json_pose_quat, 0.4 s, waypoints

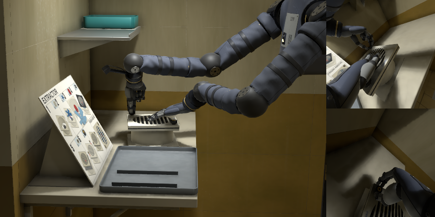R 638 -282 108, 0 0 -100, -10 -100 0, 20, tips 16 30 124, 24 64 125, 6 66 126, -10 43 56, -22 42 51. L 482 -162 51, 8 -19 -98, -77 61 -19, 30, tips 55 -104 75, 27 -144 95, 4 -153 102, -18 -145 97, -40 -122 85. Camera 710 1783 563, -9 -97 -21, -100 9 1
{"right": {"position": [0.638, -0.282, 0.108], "rotation": [0.001, 0.999, -0.048, -0.001], "gripper": 0.020, "thumb": [0.016, 0.030, 0.124], "index": [0.024, 0.064, 0.125], "middle": [0.006, 0.066, 0.126], "ring": [-0.010, 0.043, 0.056], "little": [-0.022, 0.042, 0.051]}, "left": {"position": [0.482, -0.162, 0.051], "rotation": [0.003, 0.428, -0.898, 0.105], "gripper": 0.030, "thumb": [0.055, -0.104, 0.075], "index": [0.027, -0.144, 0.095], "middle": [0.004, -0.153, 0.102], "ring": [-0.018, -0.145, 0.097], "little": [-0.040, -0.122, 0.085]}}

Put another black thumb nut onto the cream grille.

{"right": {"position": [0.638, -0.283, 0.110], "rotation": [0.002, 0.967, 0.254, 0.000], "gripper": 0.035, "thumb": [0.016, 0.022, 0.124], "index": [0.024, 0.071, 0.125], "middle": [0.006, 0.072, 0.126], "ring": [-0.010, 0.041, 0.062], "little": [-0.021, 0.040, 0.056]}, "left": {"position": [0.480, -0.159, 0.042], "rotation": [0.017, 0.430, -0.899, 0.087], "gripper": 0.028, "thumb": [0.055, -0.103, 0.075], "index": [0.027, -0.144, 0.096], "middle": [0.005, -0.150, 0.106], "ring": [-0.018, -0.135, 0.107], "little": [-0.040, -0.122, 0.086]}}
